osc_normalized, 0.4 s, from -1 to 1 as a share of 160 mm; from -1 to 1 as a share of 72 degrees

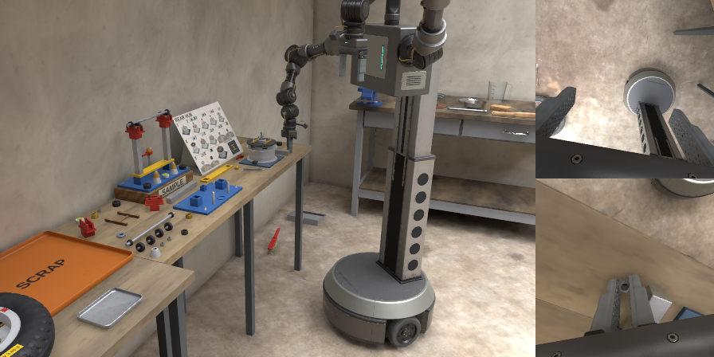R 302 -479 17, 0 1 -100, 10 99 1, 12. L 449 374 541, 0 0 -100, 0 -100 0, 110. Base. Camera 1288 1807 785, -33 -88 -35, -94 35 0

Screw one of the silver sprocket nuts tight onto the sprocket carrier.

[0.004, 0.001, 0.377, 0.000, -0.001, 0.010, 1.00, 0.000, 0.000, 0.000, 0.000, 0.000, 0.000, -1.00, 0.000, 0.000, 0.000]
